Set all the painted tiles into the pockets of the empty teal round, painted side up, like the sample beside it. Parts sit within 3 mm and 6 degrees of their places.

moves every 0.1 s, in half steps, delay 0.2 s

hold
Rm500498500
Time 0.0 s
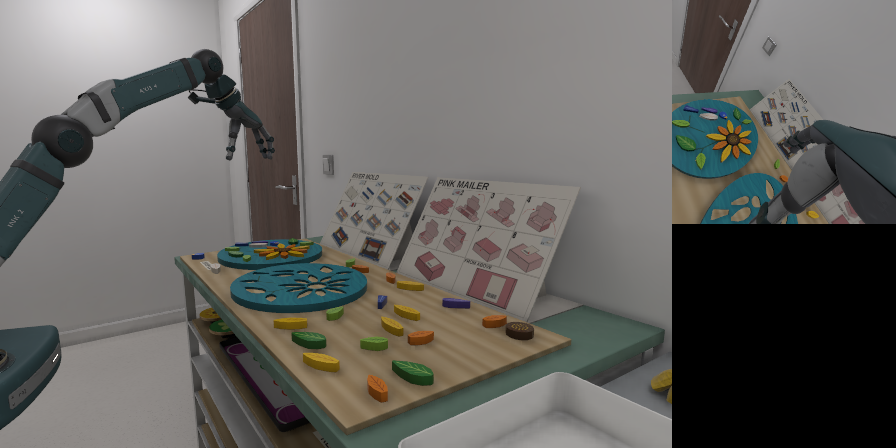C510 R443507545500600500569500572096t515488623i521606624m504606625e372497465

Ri498500500m500481499
Ri496500500m500456485
Ri495500500m501445462
Rm502458456
Ri498500500m502482468
hold
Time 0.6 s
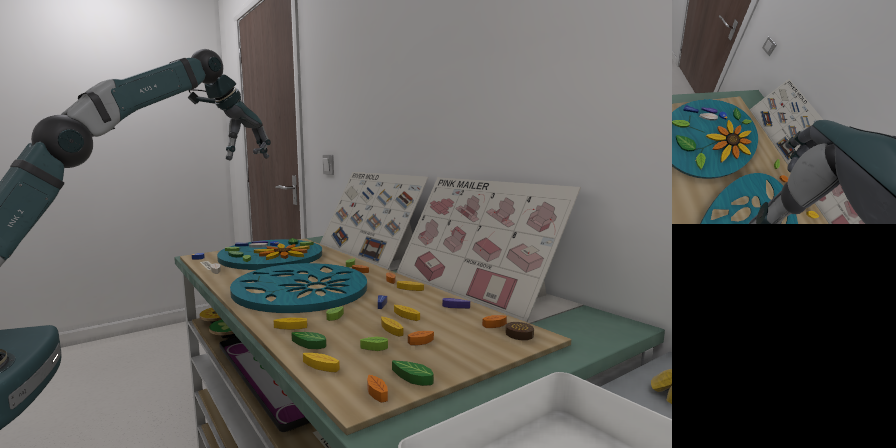C510 R443507545500600500569500572076t515488623i517605624m505553600e372497465

Rm500499493
Rt500501500i499499500
R504500494t500511501i499489501m500500497
R511500483499500498500t500514501
R521500466497502497500t500515501i500486501
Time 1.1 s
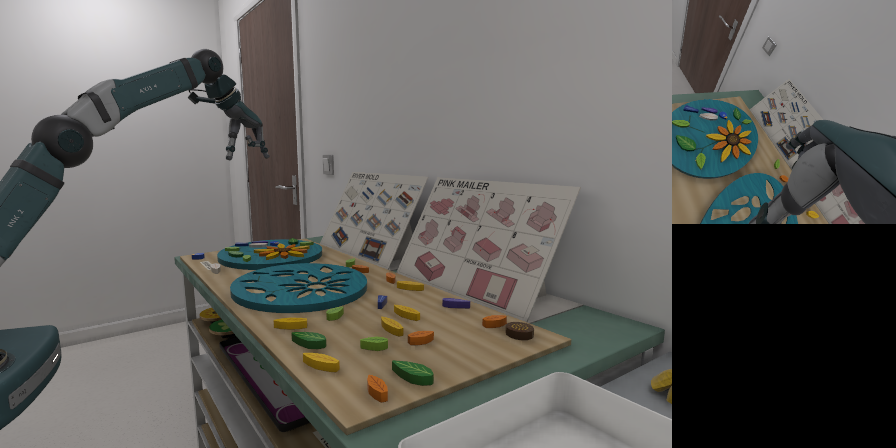C510 R443507545500600500569500572070t515489623i515604624m506543575e372497465

R531500447497504497500t500513500i500487500
R545500427494504496500t500513500i500487500
R555498409493506492500t500507500i500495500
R568500393491506493500t501520498i502482499m500500497
R576500379490508491500t500506500i501493500m500500499
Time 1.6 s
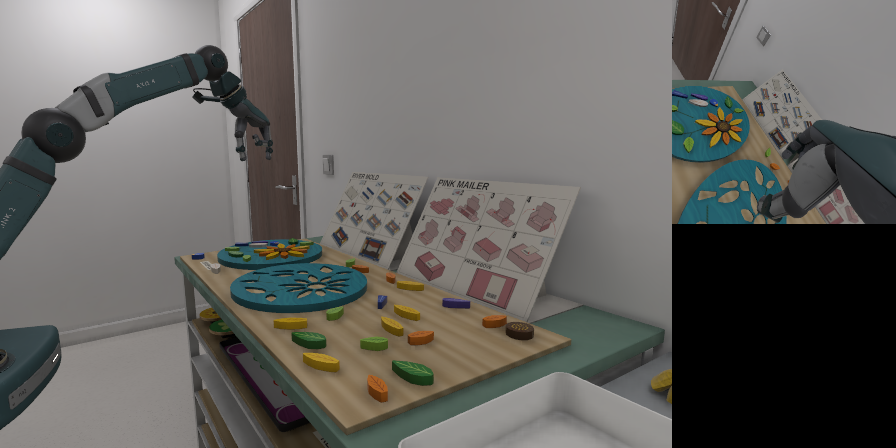C510 R451507532503600496571500570037t515511624i515582625m506544574e372494460

R585500367488508490500t501518497i502480496m500500498
R587498358488510490500t499492500i499507500m500500502
R593502351486510490500
R598502347485510489500
R602500341484508487500t500495501
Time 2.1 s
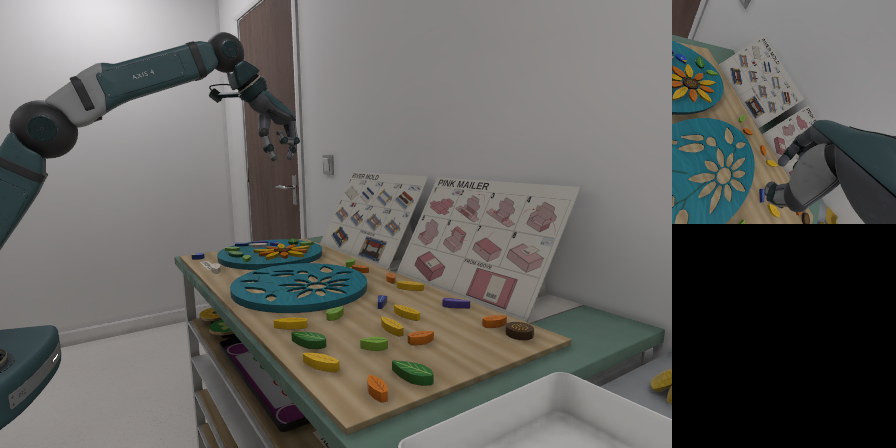C510 R472506499511598486577501564020t515522623i516571624m506544573e374492449

R601502338482508487500i500502500
R598508341482508487500
R597516344482506487500
R593526349481504488500
R587536356481502488500
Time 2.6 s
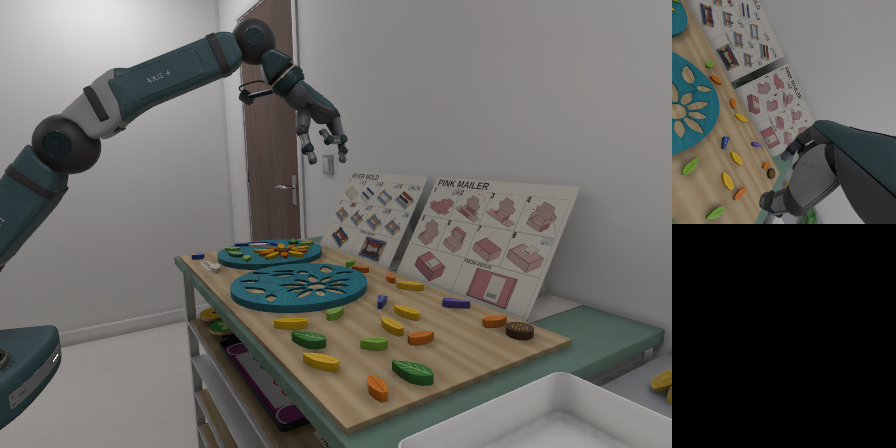C510 R499508459519594471581501558033t515513625i515580625m506544575e389499441

R580546367482502486500
R572554379482500486500
R564560397482500487500
R558570412486498490500
R547574431488498492500
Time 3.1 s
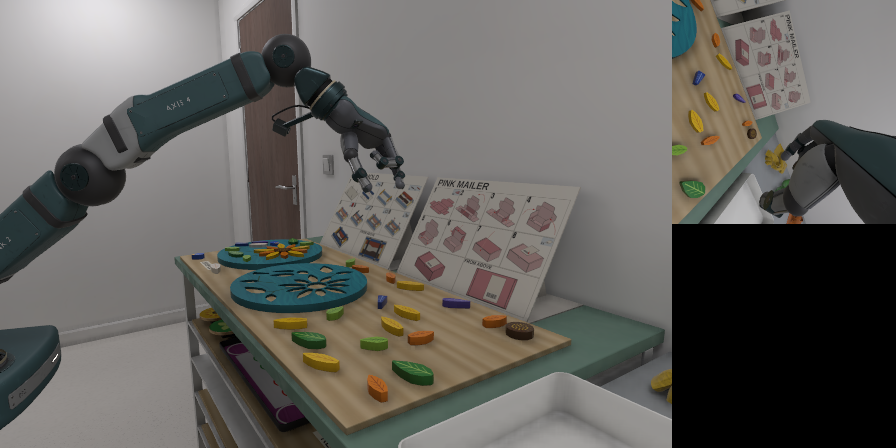C510 R520519424529585456582502557033t515514625i515580625m506544575e403511430

R533578451491498493500
R517578472493500494500
R507580489
R502582499
R501582502500500500500
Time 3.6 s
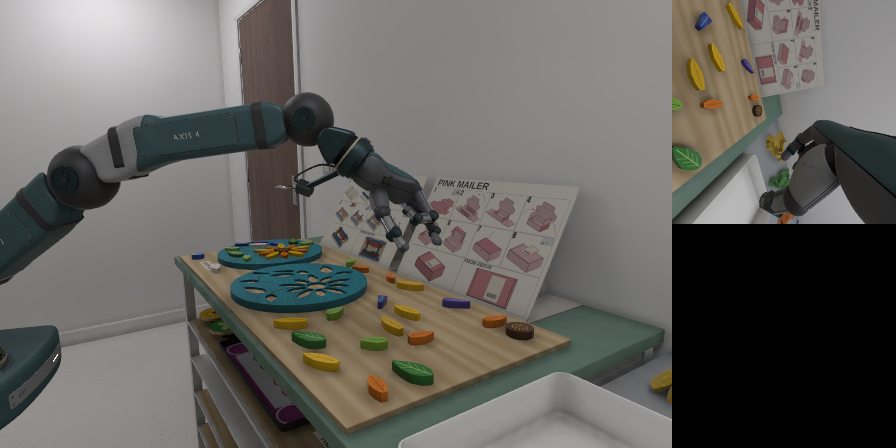C510 R529539410534579449582502557033t515514625i515580625m506544575e403512425

R501582502
R501578502
R499574503
R499570503
R500566500
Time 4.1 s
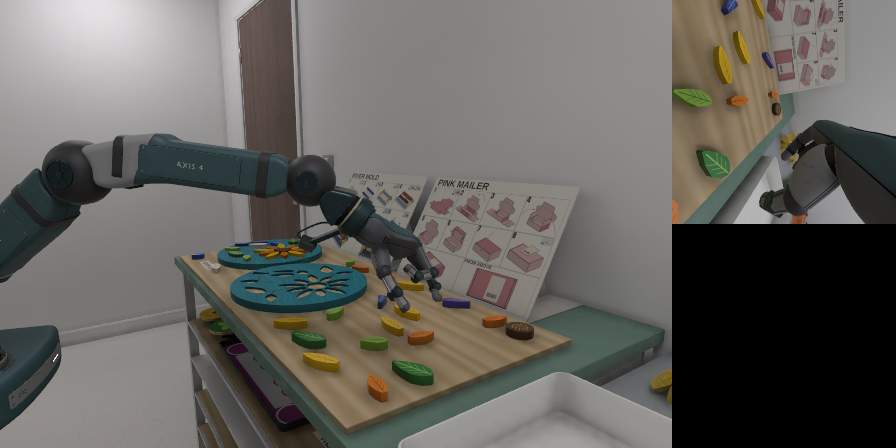C510 R529560410534579449582502557033t515514625i515580625m506544575e402510425

R500558500
R500550500
R501540502
R501530502
R500520500
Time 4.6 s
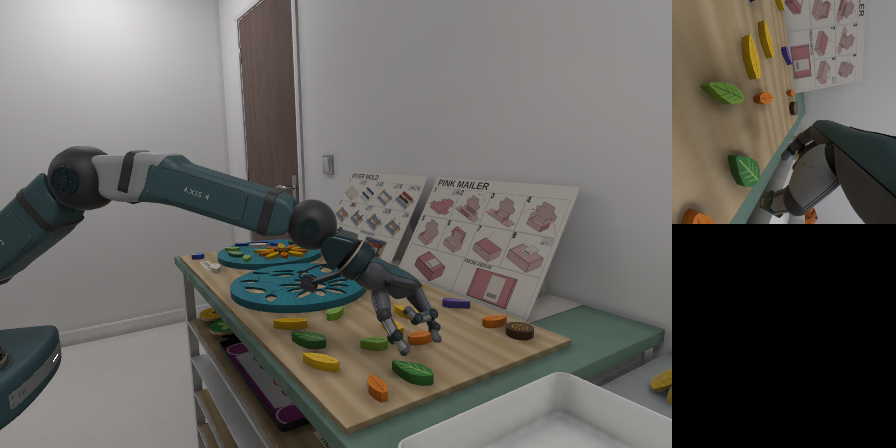C510 R529576410534579449582502557033t515514625i515580625m506544575e403512425

R498510501
R500504500
hold
hold
hold
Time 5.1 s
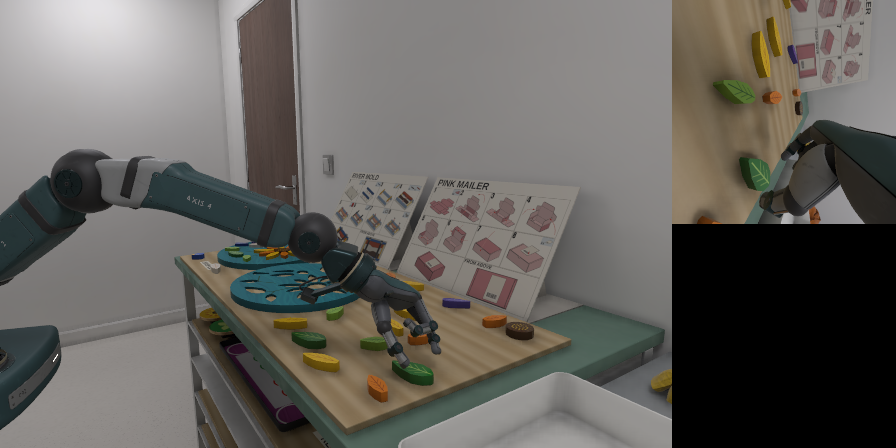C510 R529580410534579449582502557033t515514625i515580625m506544575e404513425

R497508499t500506500i500495501
R495520498
R494526496i500495500
R494522496t500505500i500494500
R497512497t500504500i500493500
Rt500504500i500494500
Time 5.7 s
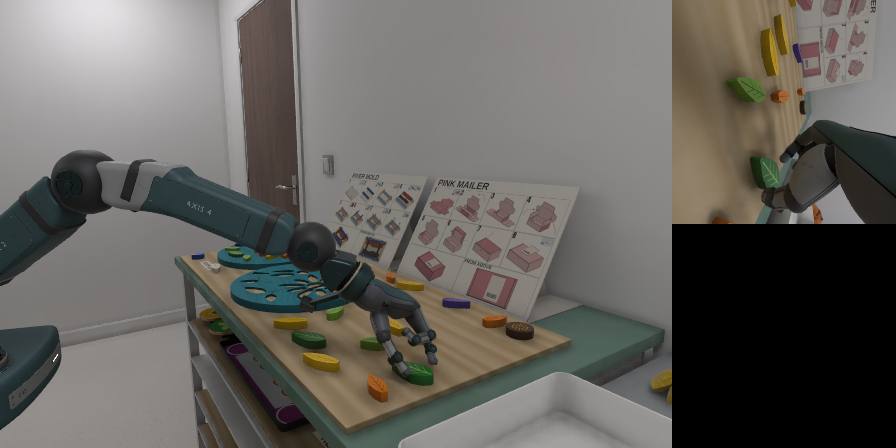C510 R528584409534579449582502557025t515519625i515575626m506544575e405513424

Rt500505500i500493500
Rt500501499i500497499
Rt500505499i500494499m500500498
Rm500500497
Rt500507499i500494499m500500497
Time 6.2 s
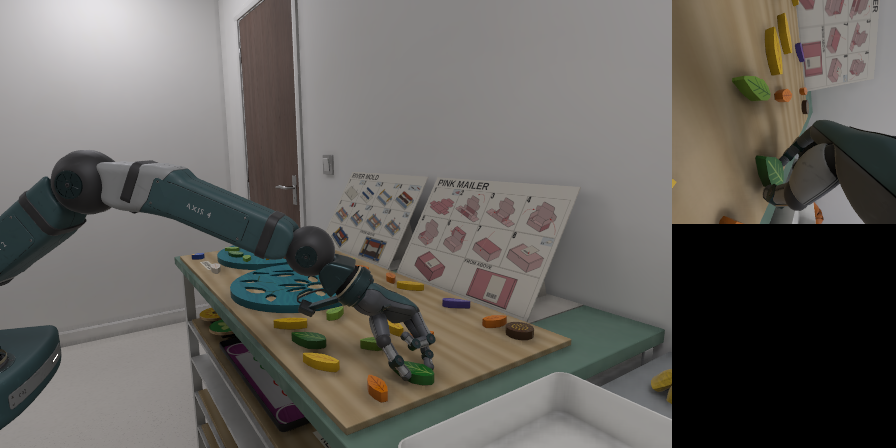C510 R528585409534579449582502557019t515522625i515569626m506544575e405513424

R501500497508506505500m500500497
R505500496519516512500m500500497
R506500493532530518500m500500497
R508498493544544520500
R507498491551558517500t501506499m500500497
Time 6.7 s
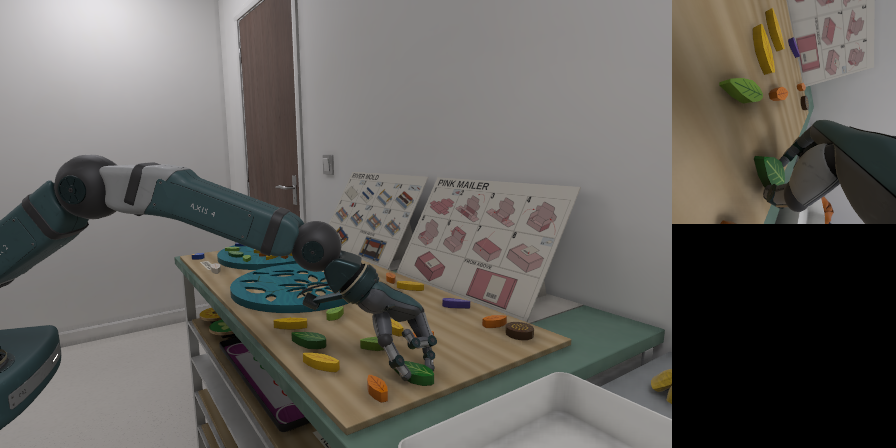C510 R528585409522587456588501547019t515522624i515568626m506544569e407517423

R507500489554568514500
R503500490556574507500
R500502489555578498500
R498502488556578490500
R496502489555576481500
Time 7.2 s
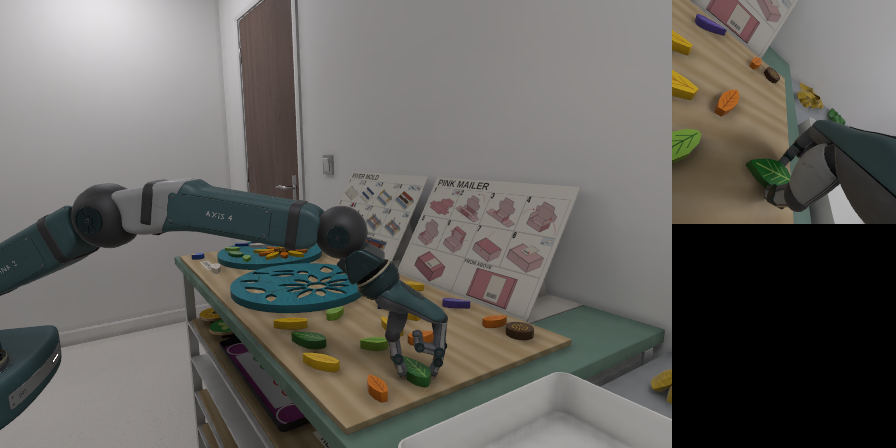C510 R529585408499600495600501494019t515522624i515568626m506544566e413526421

R493504492552572474500
R489506493550566468500
R489506493547556465500
R490506495539542466500
R492504497526526473500
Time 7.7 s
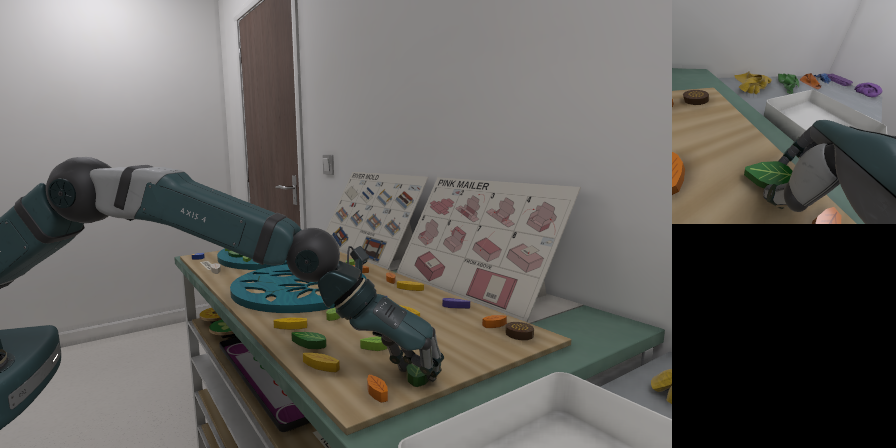C510 R528586408530589535575501434019t515522624i515568626m506544566e406516419

R497498497513514484500
R499482498506506493500
R501470502
R497464514500498500500
R492470531498494501500
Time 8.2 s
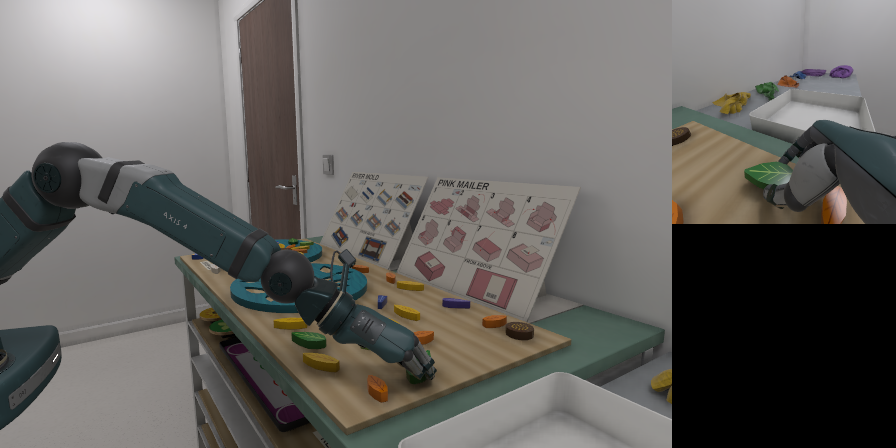C510 R528583407551575542562501422019t515522624i515568626m506544566e401510419

R485480557498490501500
R479492581499486503500
R472498607499482503500
R466500626497478503500
R463500645497476503500
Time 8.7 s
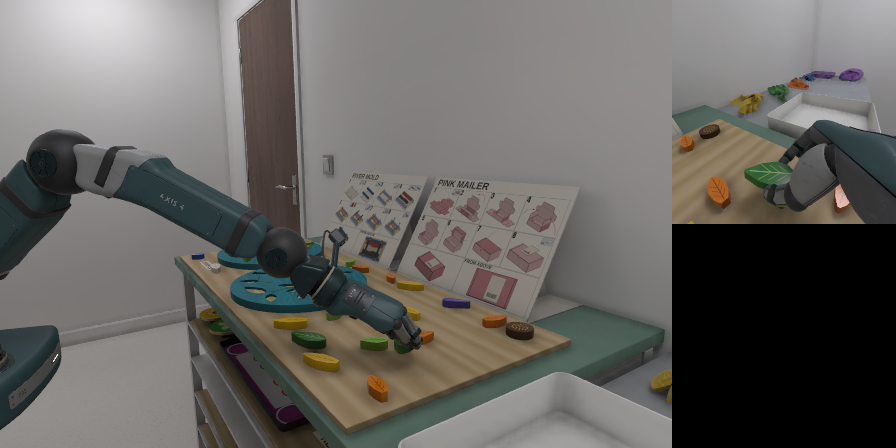C510 R524578421547576545569501427019t515522624i515568626m506544566e397506423

R461500658497472503500
R458500670497470503500
R454500678497468503500
R452500685497468503500
R452500685499468503500
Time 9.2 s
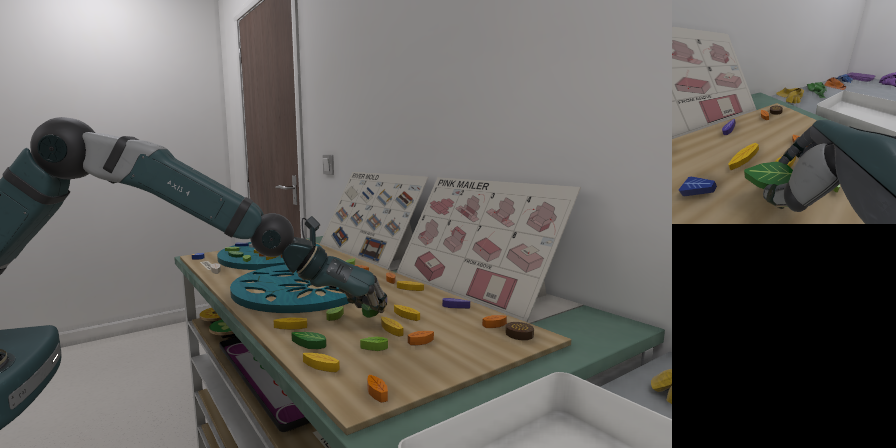C510 R512578466531579553586501449019t515522624i515568626m506544566e391500438

R454500682498468501500
R454500678496468501500
R457500668498470501500
R458500659498474501500
R462500643498476501500
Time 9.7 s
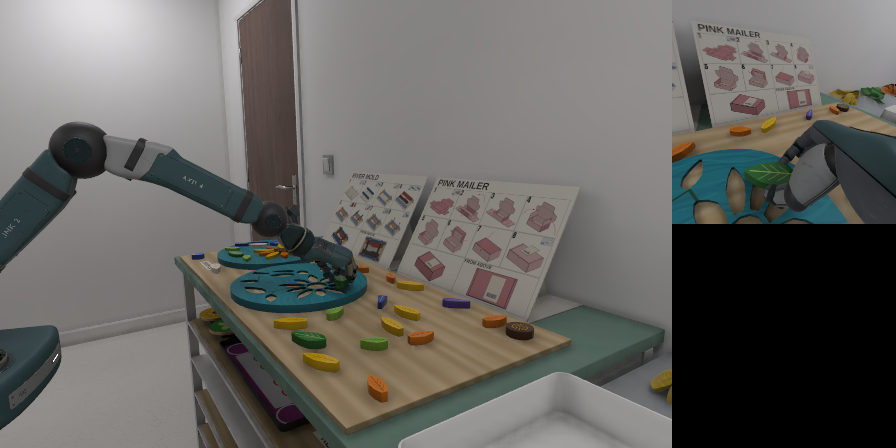C510 R500578507515581557596501473019t515522624i515568626m506544566e389501450

R468500623498480501500
R474502595500486500500
R480502572500490500500
R487502545500494500500
R493504522500496500500t499506499i501494498
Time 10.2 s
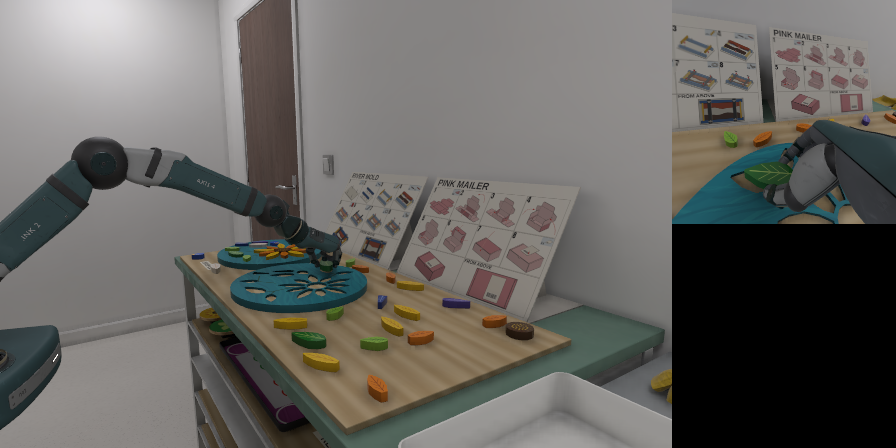C510 R491579539504582558600502491019t515522624i515568626m506544566e390507462

R497502508
hold
hold
R500500500
hold
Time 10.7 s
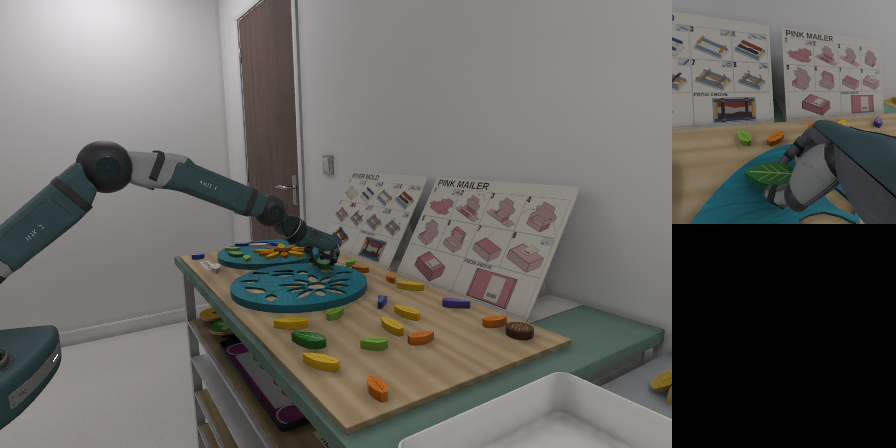C510 R490579543503582558600502493018t514523624i515568625m506544566e390509465

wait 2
R502500499508506499500
R506502498515510501500
R507504497519514499500
R505508496521514499500
R503510497515510499500
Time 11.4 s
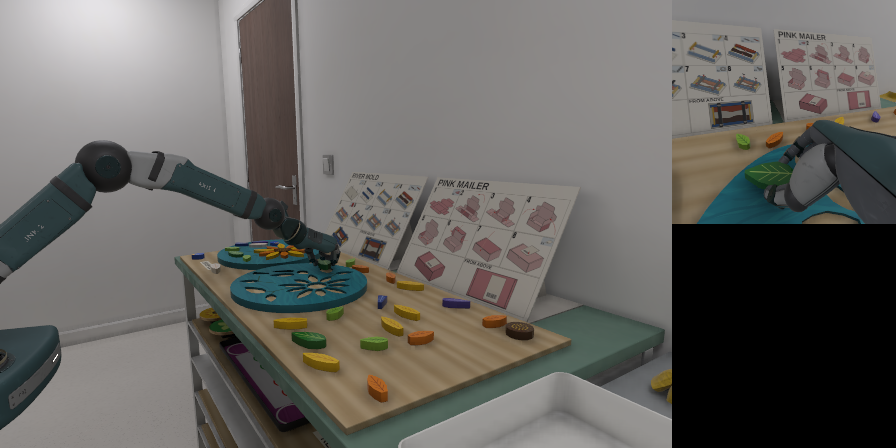C510 R491579543506577563599502488018t514523624i515568625m506544566e390509465

R502512499
R500510500
R500506500500500500500
hold
R500502500
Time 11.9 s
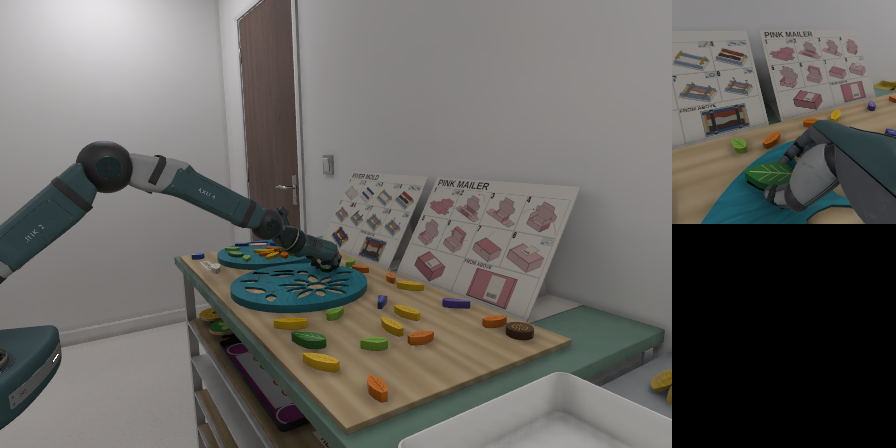C510 R492582543510572569598503483018t514523624i515568625m506544566e391509465

Rt501506499i501494499
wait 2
R500500500
R500498500499500503500
R501498497
R501498497497500503500
hold
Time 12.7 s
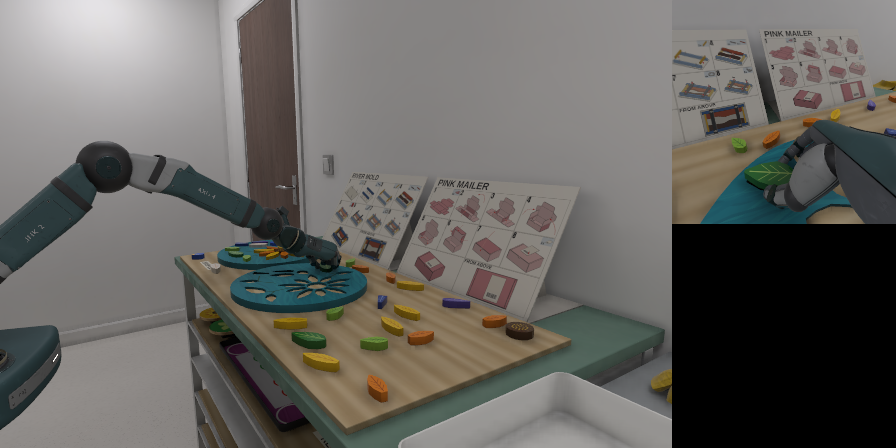C510 R491582543509572569598504483019t514522624i515568625m506544566e391509465

R500500500
R500502500
R500504500
hold
R500504500
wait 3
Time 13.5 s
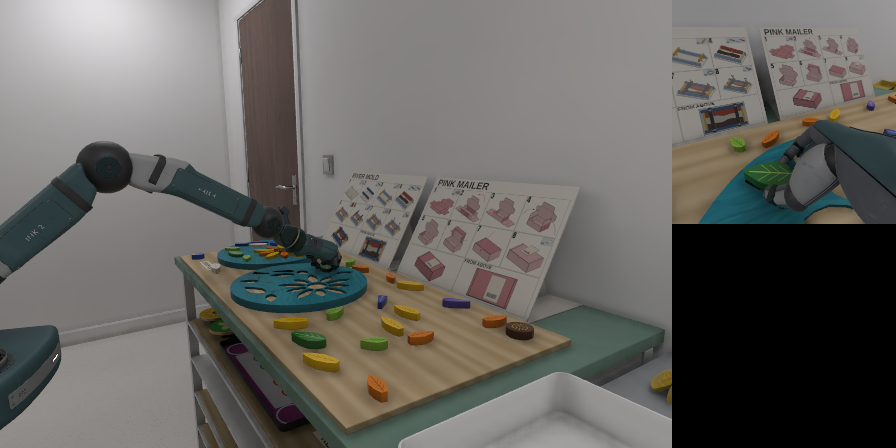C510 R492582543509573568598504483019t514522624i516568625m506544566e391509465

hold
Rt502506499
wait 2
R498500501
R498496501
R500490500
R500488500t500505499i500495499
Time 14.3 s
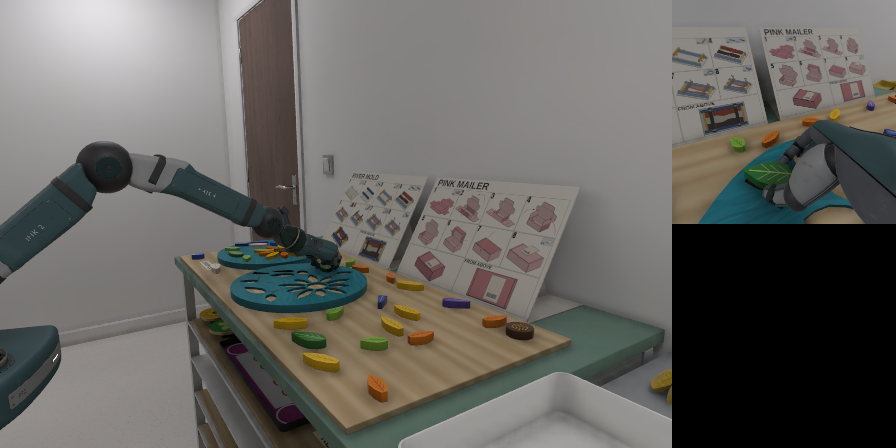C510 R491582543509573568598504483019t516522624i515568625m506544566e391509465

R500492500
Rt500506499m500500501
hold
hold
hold
hold
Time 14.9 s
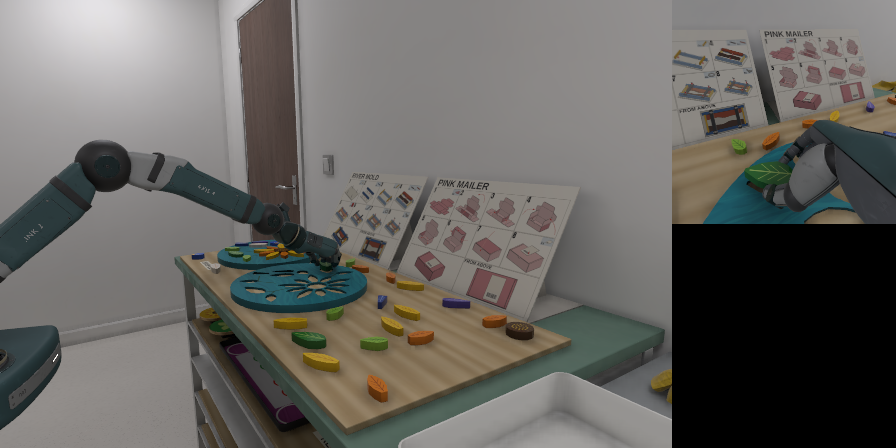C510 R491580543508573568598505483019t515522624i515568625m506544566e390509465

Rm500500499
Rt500507499
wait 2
R500500500497496497500
R500500500493494494500
R500504500494494496500
R500508500497496497500
R500508500
R500504500
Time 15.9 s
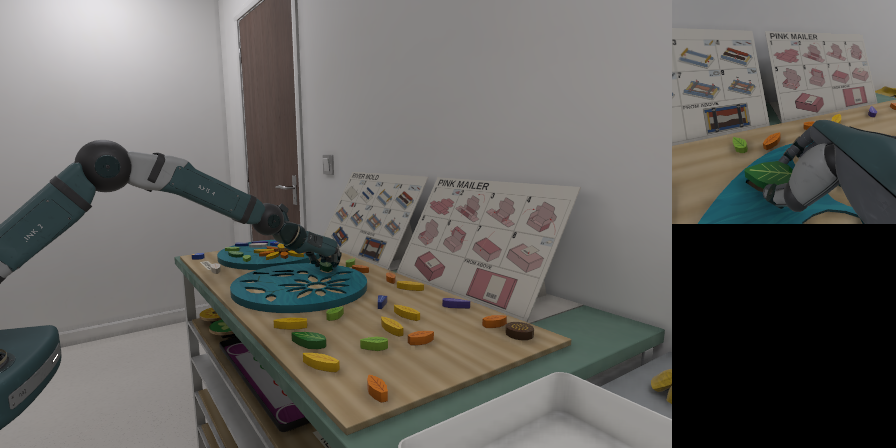C510 R491581543508575566599502486018t515523624i515568625m506544566e390509465

R500502500
hold
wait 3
Rt500503500i501497500
R500498500t500499500i500499500
Rt500498500i500502500
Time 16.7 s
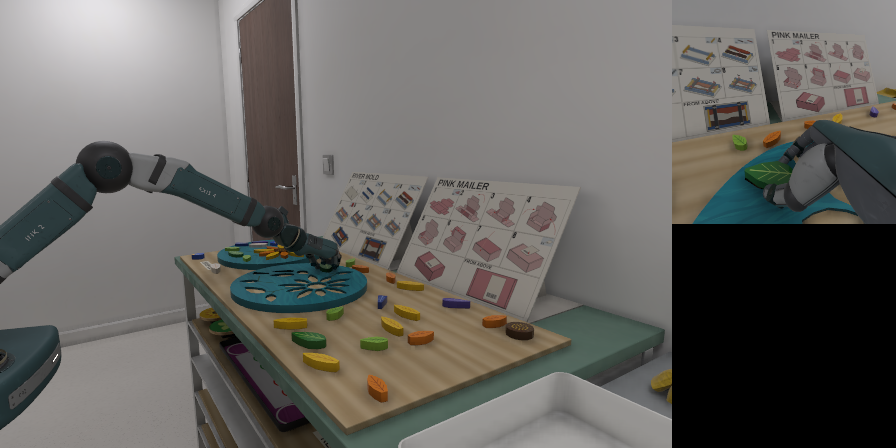C510 R491582543508575565599501487018t515523624i515568625m506544566e391509465

R500496500t500496500i500504500
R500490500t500495500i500507500m500500502
R502484499t500497500m500500505
R502482495497498499500t500499500m500500506
R503484486494498500500m500500505
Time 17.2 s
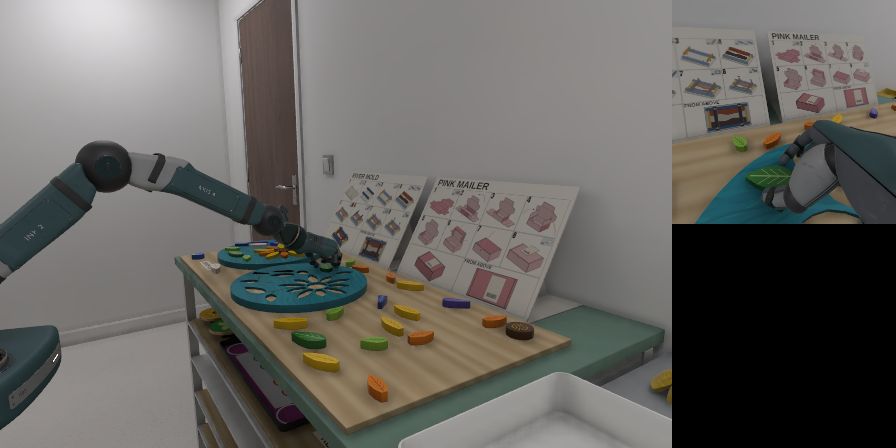C510 R492580543508575565599501487027t515517625i515575626m506544568e390509465

R506488466486496503500m500500503
R508494443475492503500m500500502
R514494418469490503500
R519494397465488505500
R522496376463486503500
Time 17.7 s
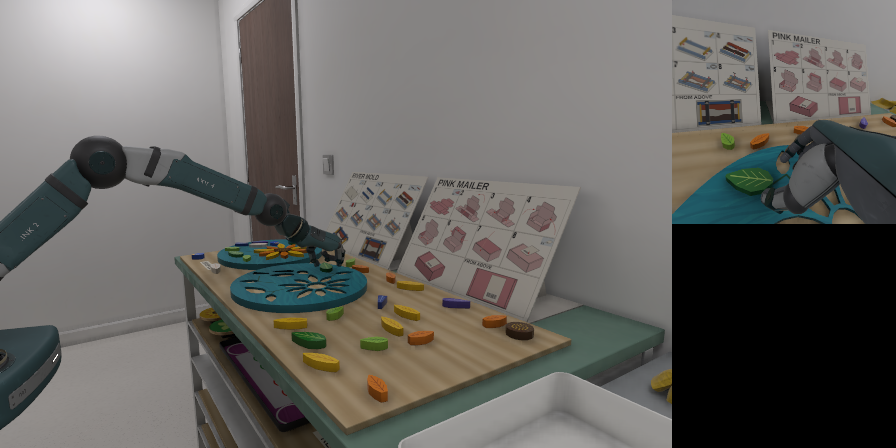C510 R493578533505584555600500491027t515517625i515576626m506544574e390507462

R523496363462484502500
R524498348464484501500
R528498336463484499500
R529498329463482499500
R529498322465482498500
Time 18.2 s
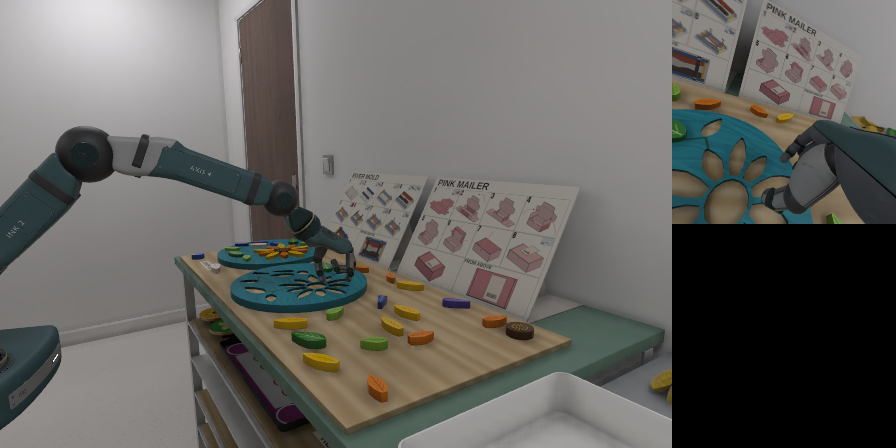C510 R499577497499597524600501504027t515517625i515576626m506544574e391503451

R528498320466484496500
R526498321468484495500
R525500324468484495500
R524502331468484495500
R523500341470486494500
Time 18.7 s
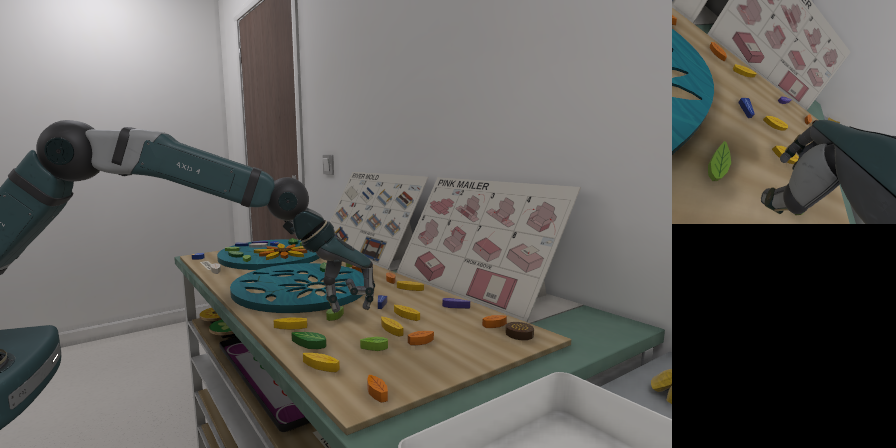C510 R506577450500600493598501519027t515518625i515576626m506544574e393501437

R521500353472488494500
R517502370474488493500
R513502388476488492500
R510504415480492493500
R508508437485494495500
